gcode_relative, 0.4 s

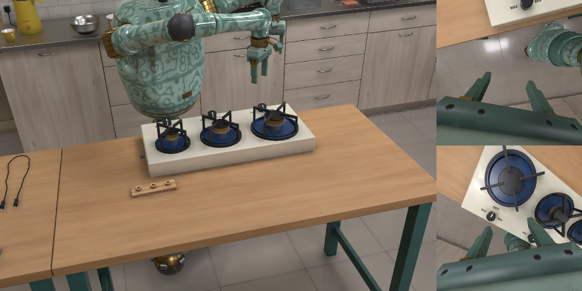R 479 63 250, 1 -1 -100, 16 -99 1, 70. L 363 304 253, 0 0 -100, -88 -47 0, 70. Base. Camera 1408 -1228 947, -56 63 -53, 76 65 -4

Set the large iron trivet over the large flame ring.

T1 G91 G1 X-0.9 Y0.6 Z-0.5
